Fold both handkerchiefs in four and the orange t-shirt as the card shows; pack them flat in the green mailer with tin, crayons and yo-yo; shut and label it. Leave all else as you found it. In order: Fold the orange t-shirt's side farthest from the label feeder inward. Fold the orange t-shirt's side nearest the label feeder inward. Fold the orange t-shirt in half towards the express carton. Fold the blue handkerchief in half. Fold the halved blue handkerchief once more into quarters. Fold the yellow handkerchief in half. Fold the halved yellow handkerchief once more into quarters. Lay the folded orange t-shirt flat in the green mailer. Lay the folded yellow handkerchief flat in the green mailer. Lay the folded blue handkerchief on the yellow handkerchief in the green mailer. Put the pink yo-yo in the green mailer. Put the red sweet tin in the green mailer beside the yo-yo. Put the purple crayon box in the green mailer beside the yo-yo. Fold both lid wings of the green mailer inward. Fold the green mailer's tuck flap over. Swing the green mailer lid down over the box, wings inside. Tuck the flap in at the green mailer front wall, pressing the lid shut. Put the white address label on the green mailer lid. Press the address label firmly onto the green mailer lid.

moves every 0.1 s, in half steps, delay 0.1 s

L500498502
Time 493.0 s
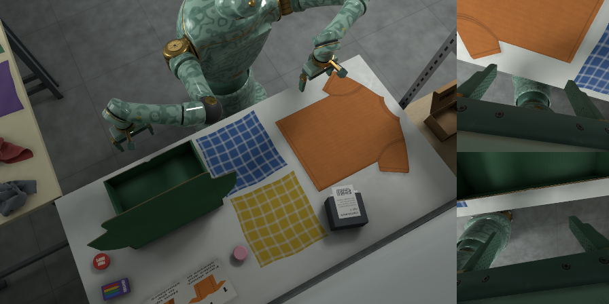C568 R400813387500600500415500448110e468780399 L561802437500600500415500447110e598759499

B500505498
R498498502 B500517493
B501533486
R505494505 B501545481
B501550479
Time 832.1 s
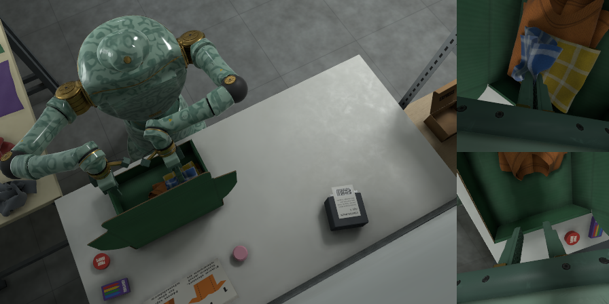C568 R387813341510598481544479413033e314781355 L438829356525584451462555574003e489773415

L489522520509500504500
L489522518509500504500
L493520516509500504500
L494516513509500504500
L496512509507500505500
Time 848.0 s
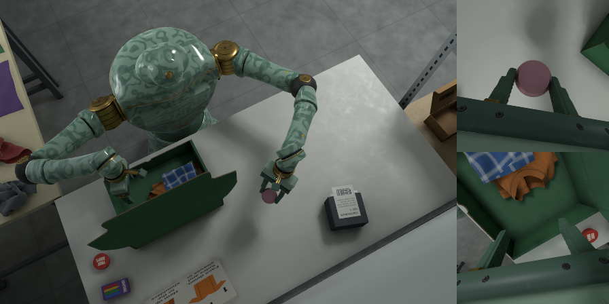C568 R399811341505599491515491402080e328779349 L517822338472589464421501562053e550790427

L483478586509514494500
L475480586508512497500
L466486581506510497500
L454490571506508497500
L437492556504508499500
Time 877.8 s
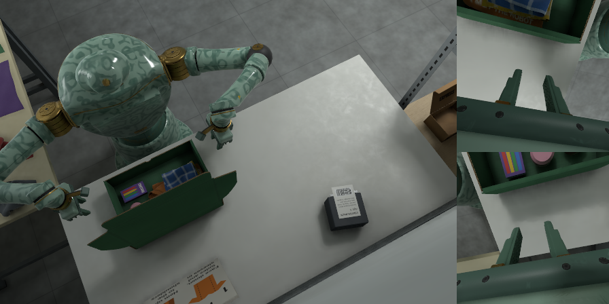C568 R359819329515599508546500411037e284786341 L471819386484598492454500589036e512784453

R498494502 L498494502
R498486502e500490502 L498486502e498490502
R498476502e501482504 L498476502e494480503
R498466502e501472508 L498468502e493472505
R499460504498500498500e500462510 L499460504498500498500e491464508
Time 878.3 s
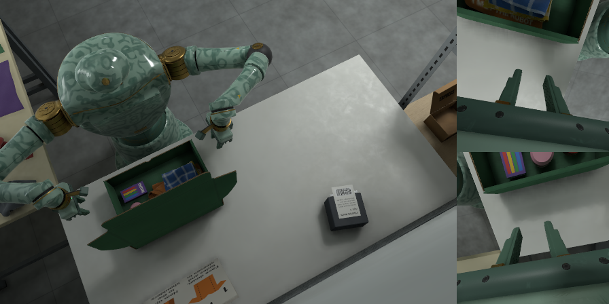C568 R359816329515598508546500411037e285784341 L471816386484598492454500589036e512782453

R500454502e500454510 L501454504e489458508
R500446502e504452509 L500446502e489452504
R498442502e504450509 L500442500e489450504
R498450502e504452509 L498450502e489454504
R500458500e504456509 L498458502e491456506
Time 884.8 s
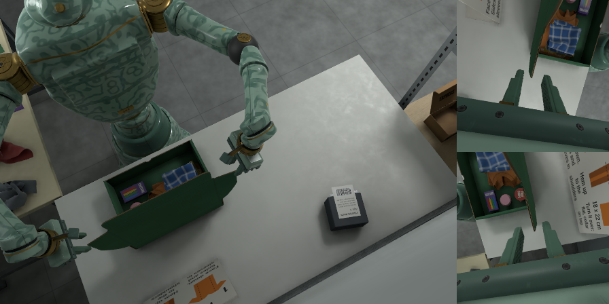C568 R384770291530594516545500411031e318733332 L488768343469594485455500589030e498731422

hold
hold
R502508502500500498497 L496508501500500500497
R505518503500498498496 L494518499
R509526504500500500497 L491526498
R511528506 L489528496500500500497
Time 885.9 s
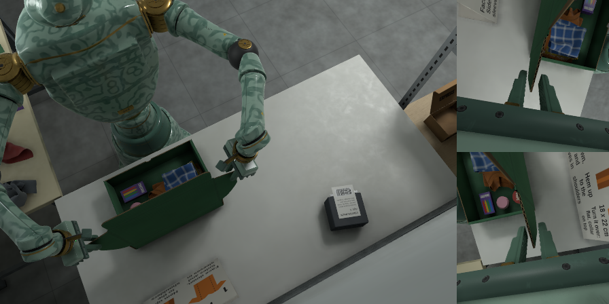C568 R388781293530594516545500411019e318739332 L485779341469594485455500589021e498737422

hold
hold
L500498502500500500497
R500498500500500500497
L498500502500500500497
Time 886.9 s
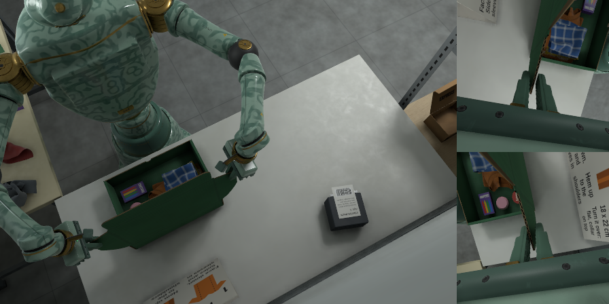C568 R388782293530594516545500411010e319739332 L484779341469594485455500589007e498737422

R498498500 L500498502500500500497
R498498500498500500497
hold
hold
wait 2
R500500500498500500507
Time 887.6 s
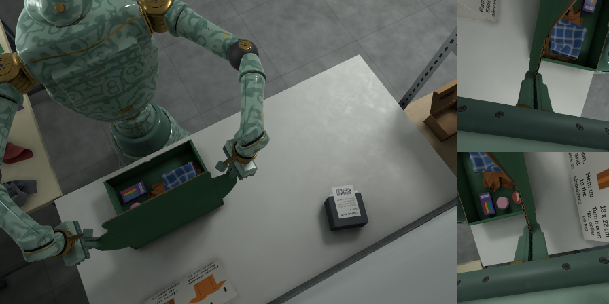C568 R388782293530594516545500411002e318739332 L484779341469594485455500589002e498737422

hold
hold
R498500502498504500500 L498500502500496500500
R497500505500510500500 L497500505500488500500
R496500509500518500500 L496500509500482500500
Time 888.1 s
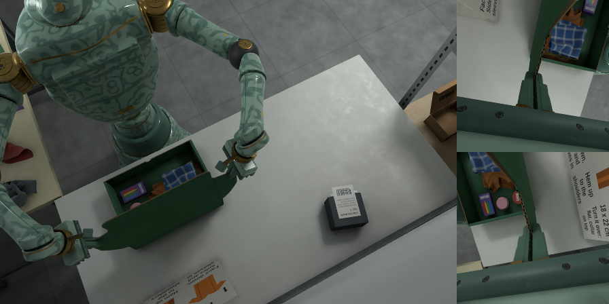C568 R388782293531594515543500410003e318739332 L484779342470594484453500588002e498737423

R496500511500526500500 L494500511500476500500
R496500513500530498500 L490500512500470500500
R497500515500534498500 L490500512500466500500
R497500515500534500500 L488500512500466502500
R499500514500534500500 L488500510500466502500
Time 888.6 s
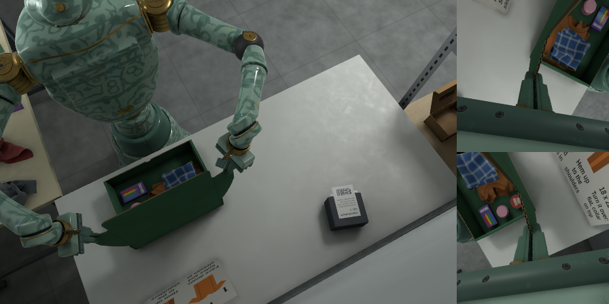C568 R387782297534594506518500402003e311740333 L482779345475594476431501573002e502737429

R499498516500536500500 L488500510502466500500
R501498516500536500500 L485500509502464500500
R501498516500534500500 L485500509500464500500
R503498516500534500500 L485500507500466502500e504484509
R505498515500534500500 L485500507502466502500
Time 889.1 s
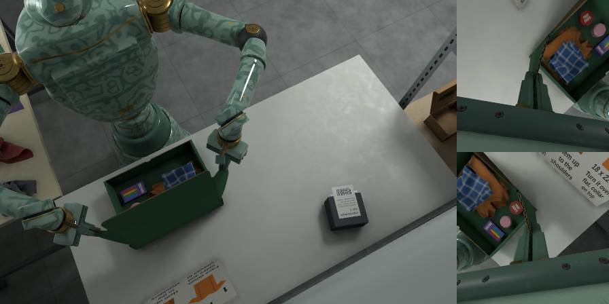C568 R387782301534594495485500401003e304738334 L479779347484594469411501546002e504736435

R505498515500534500500 L485500505502466500500
R507498515500534500500 L485500505502466500500
R507498515500532500500 L485500505502466500500
R509498515500532500500 L484500503502466500500
R511498514500534500500 L484500501502466500500
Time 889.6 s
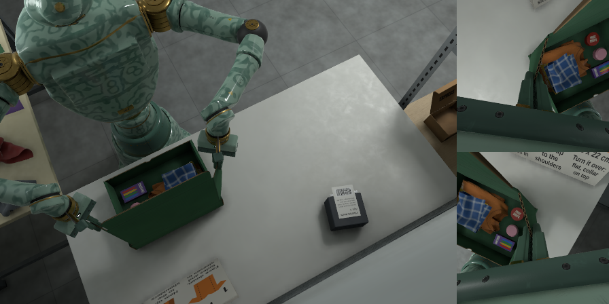C568 R388782305531594485454500411003e303736335 L475779348495594466401500515002e505732436

R511498514500534500500e515482495 L484500501502466500500
R511498514498532500500e517482495 L484500499500466500500
R513498514500532500500e520480496 L486500499500466500500
R514498512500532500500e524484496 L485500497502466500500
R514498512500532500500 L485500497502466500500
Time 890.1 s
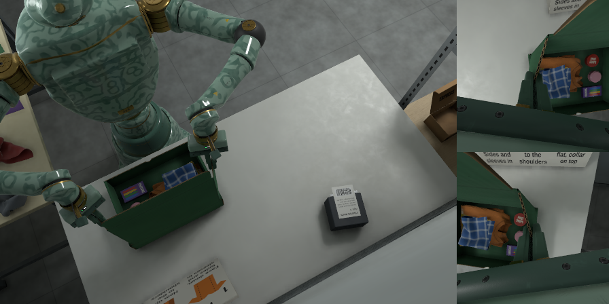C568 R391782308524594476428500431003e306732334 L471779348506594466402500482002e503728432

R514498512498532500500 L485500495500468500500
R514496510500532500500 L487500494500468500500
R516496509500530500500 L487500494502468500500
R516498507500530500500 L486498492502470500500
R516498507498528498500 L486500492500470500500
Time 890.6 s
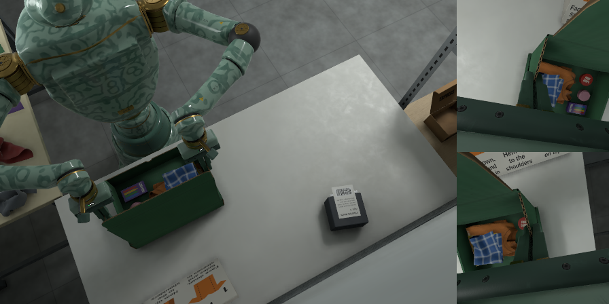C568 R394782310515594470410500457003e313728333 L467779347516594470412500453002e499723426

R513498506498526498500 L489500494500474500500
R513496506498522500500 L491498494500478500500
R511496504498516500500 L493498493500482500500
R509496502498510500500 L493498497500488500500
R506496501500506500500 L496498499
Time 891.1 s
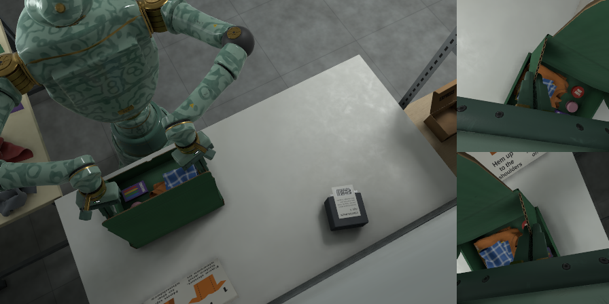C568 R397782311508594467403500478003e320725332 L465779345522594474425500434002e494720420

hold
hold
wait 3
R502496502498498500523 L498498500500500500523
hold
hold
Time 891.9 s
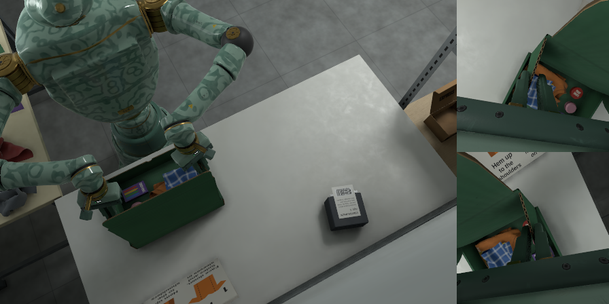C568 R397782311507594467402500479023e322724332 L464779345523594474426499433025e494719419

R500498502500500500500
R500498502500500500512 L498498500500500500512
hold
R498498502500500500512 L498498500500500500512
hold
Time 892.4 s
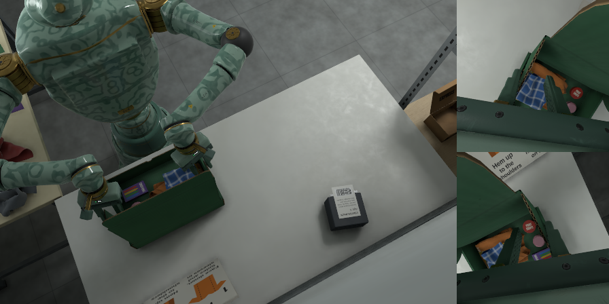C568 R397782311507594466402500479050e322724332 L464779345523594474426499433050e493719419

hold
hold
hold
R500498500500500500517 L500500502500500500517
hold
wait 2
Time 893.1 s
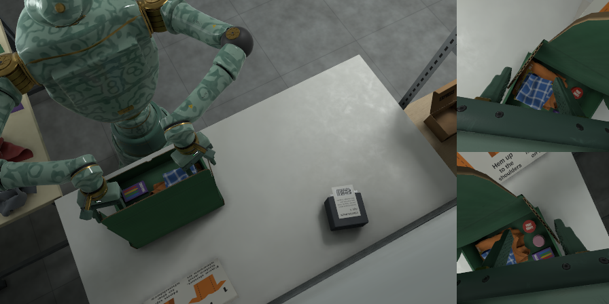C568 R397782311507594467402500479067e321724332 L464779345522594474426499433067e493719419

R500500502500500500516 L498498500500500500516
hold
hold
hold
R500498502500500500517 L500500500500500500517
hold
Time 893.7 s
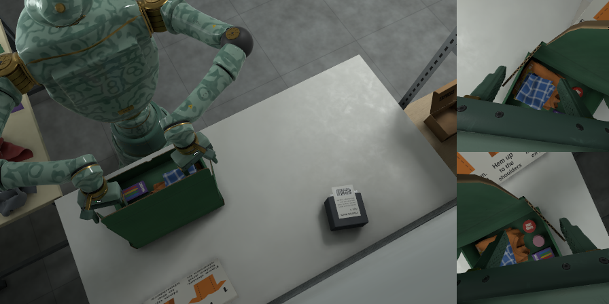C568 R397782311507594467402500479083e322724332 L464779345522594474426500433083e493719419

L500498502
R498500500
hold
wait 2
R500498500 L500500500
R502498498 L502500498 B498500500
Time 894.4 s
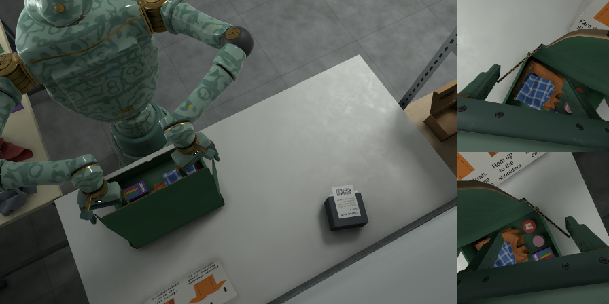C568 R397782311507594467402500479100e322724332 L464779345522594475426500433100e493719419

R505498495 L501500494 B496500500
R505498493 L502498491 B495500500
R506498489 L506498489 B493500500
R508500486 L508498486 B491500500
R507500484 L507498484 B490500500
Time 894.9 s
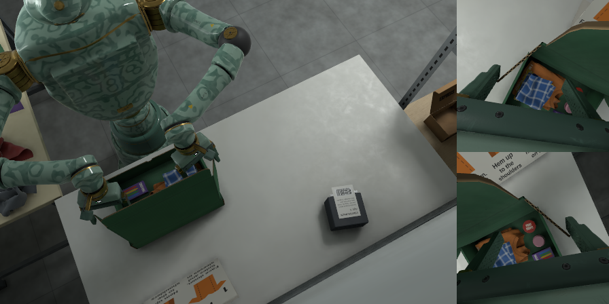C568 R397782311507594467402500479100e322724334 L464779345522594475426500433100e492720420

R509498482 L509498482 B489500500
R511498480 L511500480 B488500499
R512498477 L510500478 B487500499
R512498475 L512498475 B486500500
R512498475 L513498473 B485500500
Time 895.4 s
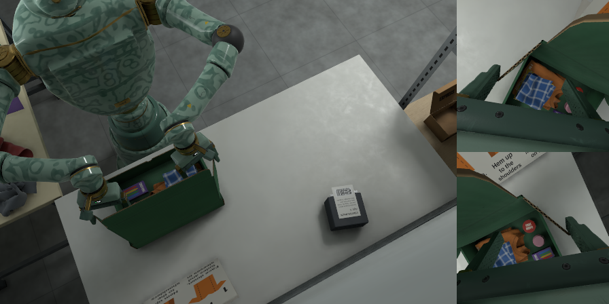C568 R397782311507594467402500479100e322726340 L464779345522594475426500433100e487721423

R514498475 L513498473 B484500500
R513498473 L513498473 B484500499
R513498473 L513498473 B484500499
R513498473 L513498473 B484500500
R513498473 L513498473 B484500500
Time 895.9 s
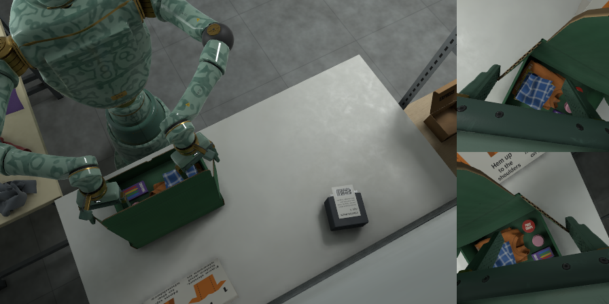C568 R397782311507594467402500479100e323727348 L464779345522594475426500433100e480723426

R515498473 L513498473 B484501500
R513498473 L511498474 B485501500
R512498477 L512500475 B486500500
R512498477 L512500477 B486500499
R510500478 L510498478 B487500499
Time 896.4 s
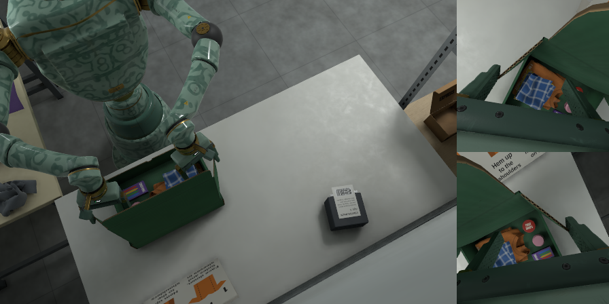C568 R397782311507594467402500479100e326729356 L464779345522594475426500433100e472726429

R509498482 L509498480 B488500500
R509498484 L509498482 B490500500
R507498484 L508498486 B491500500
R506498487 L506498489 B493500500
R504498491 L504500491 B494500500
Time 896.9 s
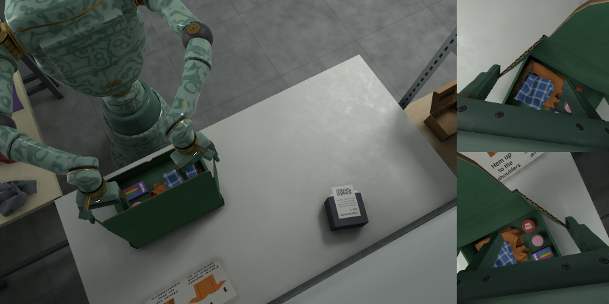C568 R396782311507594467402500479100e328730362 L464779345522594475426500433100e464727431

R503500493 L503500493 B496500500
R502500498 L501500496 B497500500
hold
hold
hold
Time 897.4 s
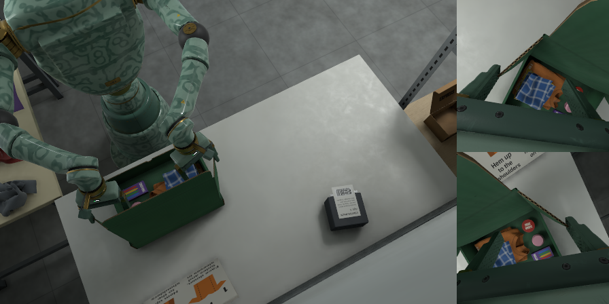C568 R396782312507594466402500479100e329730365 L464779345522594475426500433100e462728431

R495498507493494497497 L501498506500506500497
R490498512485490495500 L504498509498510498500
R488496514483488495497 L504498511498512498497
R490496514483486495500 L502498510498512498497
R492498510483486495497 L503500508498512498497
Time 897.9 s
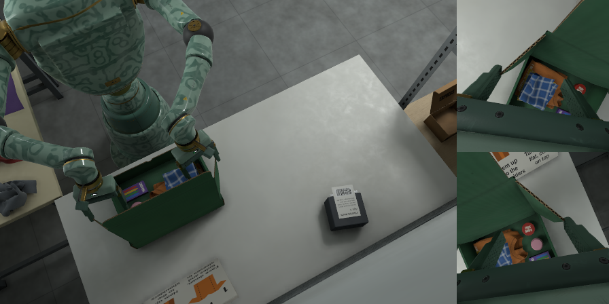C568 R395781314513590458404501472094e321730363 L464779347521594472421500439094e465728434

R493500507483488495500 L503500506498512498497
R497500505483488495497 L503500504498512498497
R496500503485488495500 L501500504500512498497
R498502500491492498497 L500502502500506500497
R500504498 L500504498500502500497
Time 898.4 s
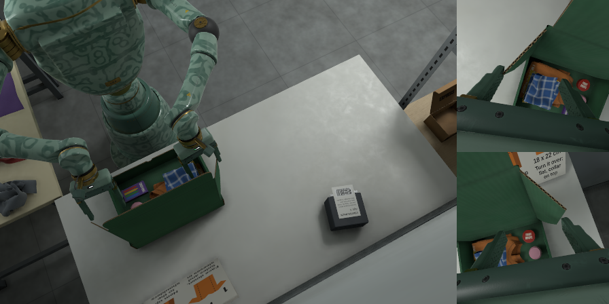C568 R393781315523581446408500461085e311732362 L465780348520593468415500448087e469729437

R503506495500500500497 L502508498500500500497
R503508493 L501510496500500500497
R501506496500500500497 L502506498500500500497
L500502500500500500497
R500498502500500500497 L500500500498500500497
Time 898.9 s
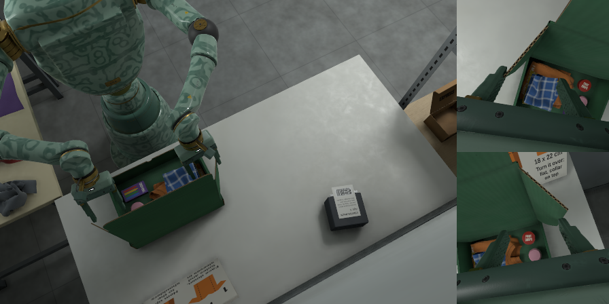C568 R394783314523581446408500461079e312734362 L466781347520593468415500448080e468730436

L500500500498500500497
R500498500500500500497 L500498502500500500497
R498500500 L498498502500500500497
R498500502500500500497 L498498500500500500497
L498498500500500500497
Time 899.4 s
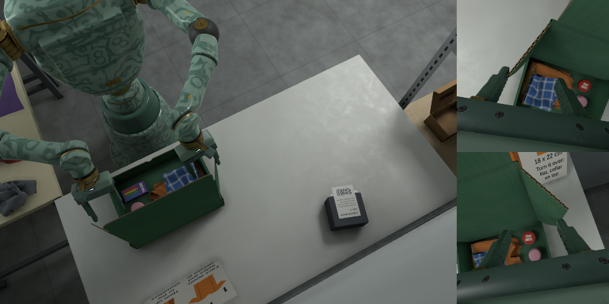C568 R394783314523581446408500461070e312734362 L466781347519593468415500448072e469730437

R500498500500500500497 L498498500500500500497
L498500500500500500497
R498498502500500498497 L500500500500500500497
L500500502500500500497
R498500500500500500497 L498498502500500500497
